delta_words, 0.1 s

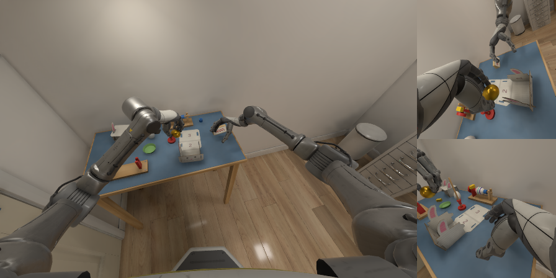R 51 612 571, -55 75 -37, -55 1 84, 79, tips 11 3 134, 25 98 135, 6 98 135, -12 99 132. L -159 524 509, 0 99 10, -69 8 -72, 32, tips 14 -24 134, 25 -75 135, 6 -69 135, -11 -67 131. Base. Head -2 48. Camera 693, 0 75 66, 100 0 0

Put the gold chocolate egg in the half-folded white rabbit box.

R right 0 open 1t500501500i500500500m500500500r500500500 L right 27 down 15 near 4 tipnear 2 ccw 9 tipright 1 close 15t499491499i500503499m500503499 B500500500
